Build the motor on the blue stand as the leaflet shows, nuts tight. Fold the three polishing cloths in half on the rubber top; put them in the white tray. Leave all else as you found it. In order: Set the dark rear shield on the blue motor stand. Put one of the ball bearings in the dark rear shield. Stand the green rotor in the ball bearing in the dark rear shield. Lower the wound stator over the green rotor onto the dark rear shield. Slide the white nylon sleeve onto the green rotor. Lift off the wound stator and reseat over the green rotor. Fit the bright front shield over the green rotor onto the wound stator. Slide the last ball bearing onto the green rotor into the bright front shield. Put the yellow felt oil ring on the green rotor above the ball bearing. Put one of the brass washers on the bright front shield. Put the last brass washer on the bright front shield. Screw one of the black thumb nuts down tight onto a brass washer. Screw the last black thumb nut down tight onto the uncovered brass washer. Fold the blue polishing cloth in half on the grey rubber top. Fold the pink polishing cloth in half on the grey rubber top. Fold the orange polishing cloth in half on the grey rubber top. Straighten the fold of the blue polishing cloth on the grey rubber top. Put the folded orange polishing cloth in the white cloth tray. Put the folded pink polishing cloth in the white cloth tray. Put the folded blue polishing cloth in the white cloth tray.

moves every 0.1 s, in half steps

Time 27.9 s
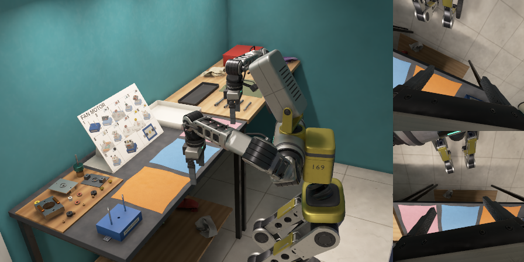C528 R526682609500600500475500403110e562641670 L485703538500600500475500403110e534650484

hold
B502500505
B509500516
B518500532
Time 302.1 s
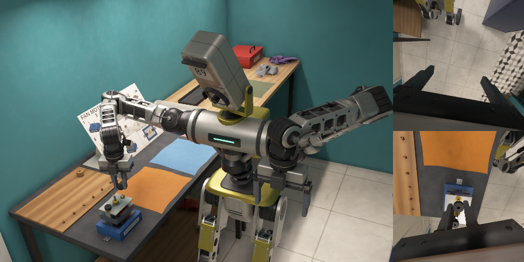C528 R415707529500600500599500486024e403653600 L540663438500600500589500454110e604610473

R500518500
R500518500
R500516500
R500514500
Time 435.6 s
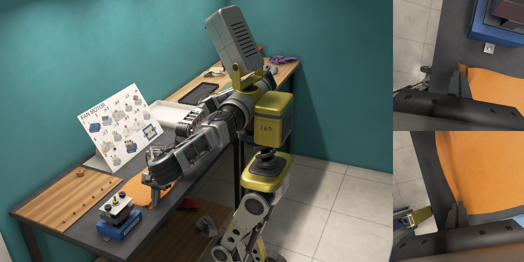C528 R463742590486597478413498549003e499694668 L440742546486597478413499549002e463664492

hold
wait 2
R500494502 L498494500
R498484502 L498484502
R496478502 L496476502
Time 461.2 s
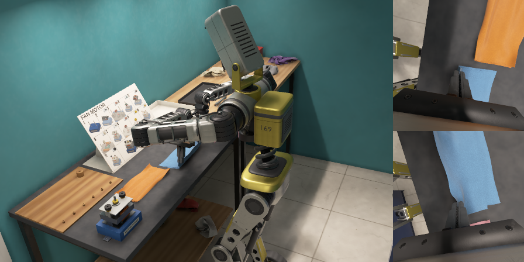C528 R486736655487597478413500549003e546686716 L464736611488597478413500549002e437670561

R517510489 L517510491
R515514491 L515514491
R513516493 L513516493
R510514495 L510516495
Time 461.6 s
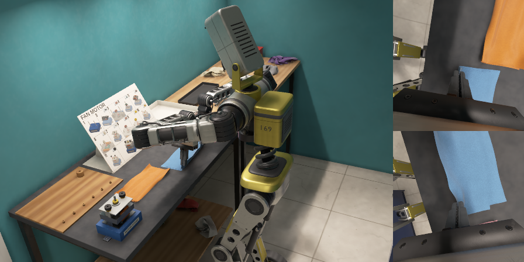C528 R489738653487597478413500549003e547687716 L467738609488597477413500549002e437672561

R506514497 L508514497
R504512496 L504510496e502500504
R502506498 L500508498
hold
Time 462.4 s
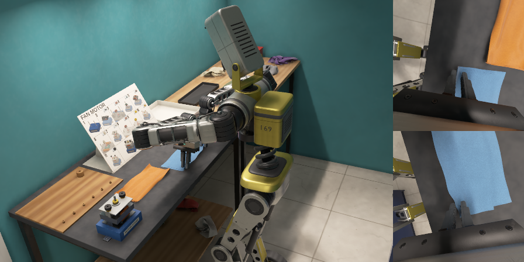C528 R490741652488597478413500549012e548688716 L469741608488597477413500549011e437673561

R500500500500500500497
L500498500
hold
hold
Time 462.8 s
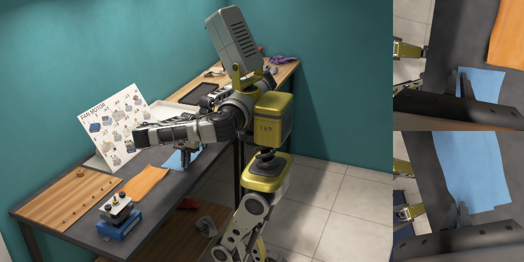C528 R490741652488597478413500549009e548688716 L469741608488597477413500549010e437673561

R500498500500500500509 L500500500500500500508
R498496502 L500496502
R498490502 L498490502
R498484500 L498484502
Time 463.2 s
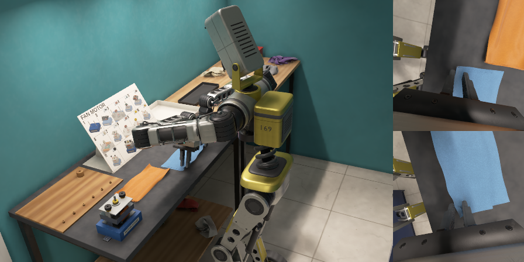C528 R490739652487597478413500549018e548688716 L468739608488597478413500549018e437672561

R496480502 L494480502
R492476505 L490476505
R485478509 L481478510
R479486512 L473486516
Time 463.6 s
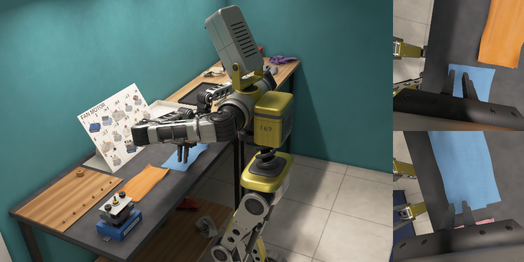C528 R488734654487597478413500549018e546686716 L465734610488597478413500549018e437670561

R475496514 L464496519
R471504516 L462504523
R471512516 L464512521
R475520514 L468520517
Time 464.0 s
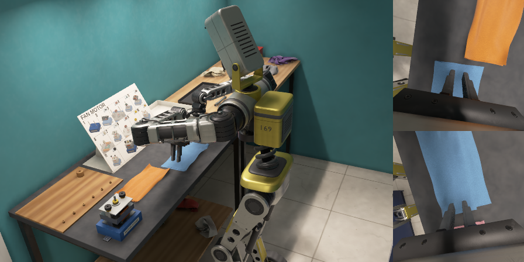C528 R481736657488597478413500549018e544686716 L457736615488597477413501549018e437669561

R481522510 L477524514
R487520507 L485522509
R494516503 L492514503
L496506502
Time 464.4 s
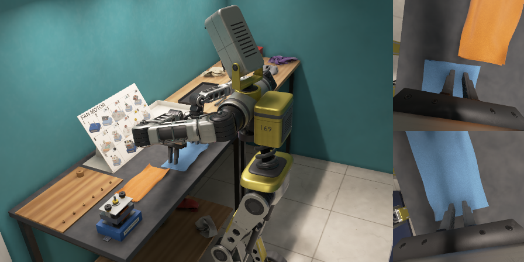C528 R479740658488597478413500549018e543688715 L454740616488597477413501549018e437671562

hold
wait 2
R500506500 L502506500
R500512500 L500510500
R500512500 L500512500
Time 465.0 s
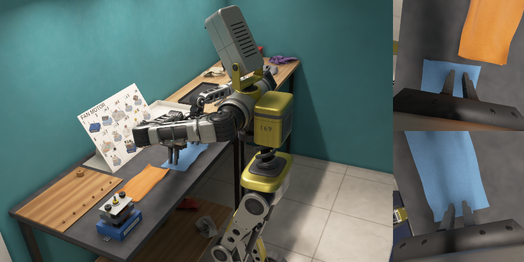C528 R479741658488597478413500549018e543688714 L454741616488597477413500549018e437672562

R500508500 L500508500
R500504500 L500506500
hold
R498504502 L498502500
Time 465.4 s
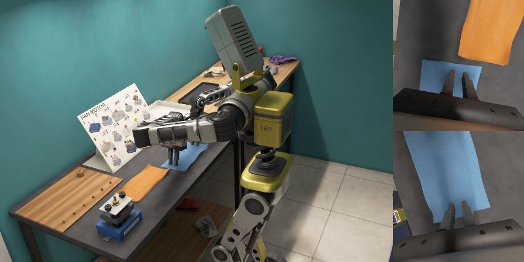C528 R479742658487597478413500549018e543688714 L454742616488597477413500549018e437673563

R494504502 L496502502
R490502503 L492502501
R486502505 L488502503
R481502507 L486502503
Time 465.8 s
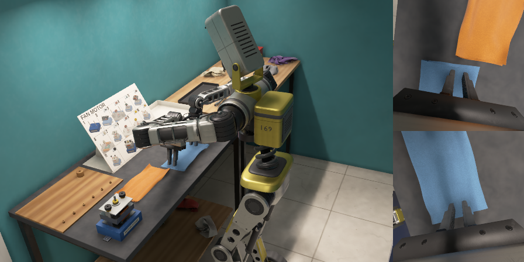C528 R477742659488597478413500549018e542689714 L453742617488597477413501549018e437673562

R481502507 L484502503
R481502507 L484502503
R479502506 L484502503
R482502505 L484502503
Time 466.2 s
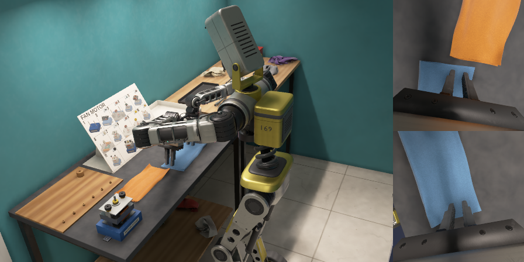C528 R473742660488597478413500549018e540689713 L450742617488597477413501549018e437672562

R484502505 L484502503
R486502505 L488502503
R488502505 L490502503
R492502501
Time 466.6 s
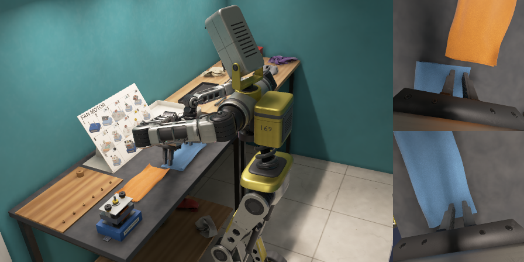C528 R471742661488597478413500549018e538689713 L448742618488597477413501549018e437672562

hold
hold
hold
R498490500 L498490500
R496476498 L496476498e496480496
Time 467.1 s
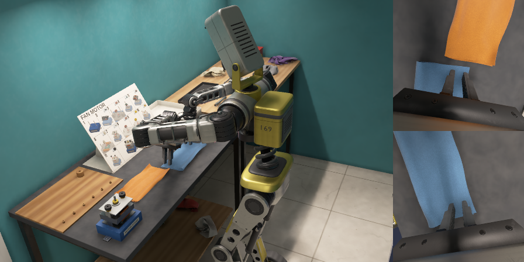C528 R471741661488597478413500549018e538688713 L448741618488597477413500549018e437672562

R491468481498500502500 L491468481500500502500
R485466461498500504504 L483468461498500504504
R473472438498500504500 L473472438
R466478423496500504505 L464478423496500502503
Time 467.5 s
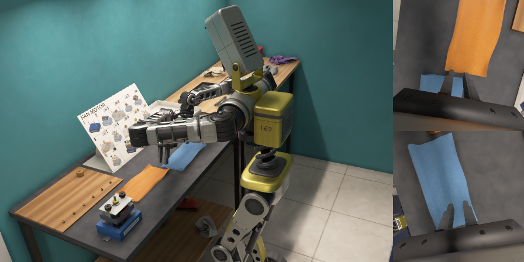C528 R466734651485596476413499549025e532688710 L443734608486596476413499549025e436667554

R465482417496500504500 L461480417496500504500
R465482415496500504503 L463482415494500505500
R465484415496500504500 L465486413e510480421
R465488415496500504500 L463490415496500504505
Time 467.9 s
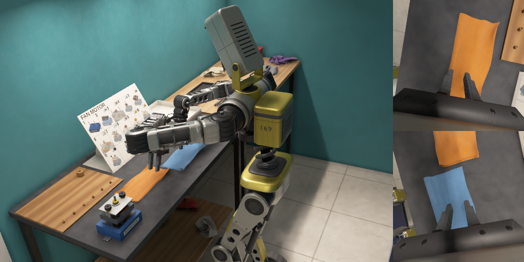C528 R458730632483595473413499549028e518689701 L435730589483595473413498549030e437663536

R465498415496500506500 L463498415496500504500
R465506415496500506504 L465506415496500504500
R468510419 L467508417496500504500
R472508425498500504500 L468510423496500504503
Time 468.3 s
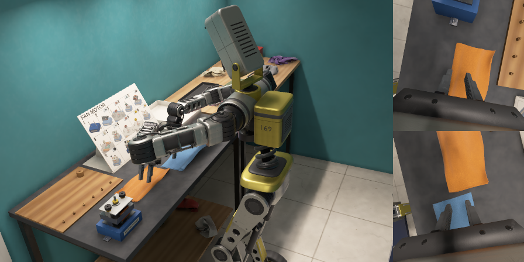C528 R451732614481594471413498549032e507691688 L427731571480594471413497550033e442662519

R475508436498500504500 L471510435
R478510444498500504500 L476508446498498502500
R481512458498500502500 L481512458
R486514471498500502503 L486516469498500502500
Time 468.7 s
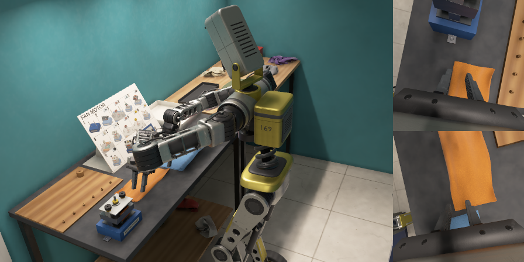C528 R447734603479593469413497549032e501691678 L422734560479593469413497549033e447662509

R490514481 L492514479
R495510488 L495510490
R496504496500500500500
hold
